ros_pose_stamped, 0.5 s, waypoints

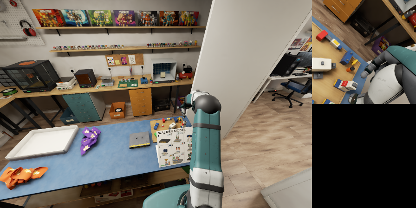R 667 -193 1040, -20 -8 -98, 97 -13 -19, 23, tips 15 20 124, 15 73 125, 6 44 75. Base. Head -9 38. Camera 25 160 1708, 78 -12 -62, -15 -99 0
pose: {position: {x: 0.6666, y: -0.1934, z: 1.0400}, orientation: {x: -0.743, y: -0.660, z: 0.104, w: 0.039}}
gripper: {position: 0.0234}
thumb: {thumb_x: 0.0153, thumb_y: 0.0200, thumb_z: 0.1240}
index: {index_x: 0.0155, index_y: 0.0733, index_z: 0.1251}
middle: {middle_x: 0.0062, middle_y: 0.0435, middle_z: 0.0746}
base: {forward: 0.0000, left: 0.0000, turn_left: 0.000}
head: {pan: -0.154, tilt: 0.664}

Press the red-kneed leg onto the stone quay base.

pose: {position: {x: 0.7112, y: -0.2390, z: 0.9680}, orientation: {x: -0.663, y: -0.732, z: 0.152, w: -0.038}}
gripper: {position: 0.0235}
thumb: {thumb_x: 0.0154, thumb_y: 0.0197, thumb_z: 0.1241}
index: {index_x: 0.0154, index_y: 0.0735, index_z: 0.1251}
middle: {middle_x: 0.0062, middle_y: 0.0435, middle_z: 0.0747}
base: {forward: 0.0001, left: 0.0000, turn_left: 0.000}
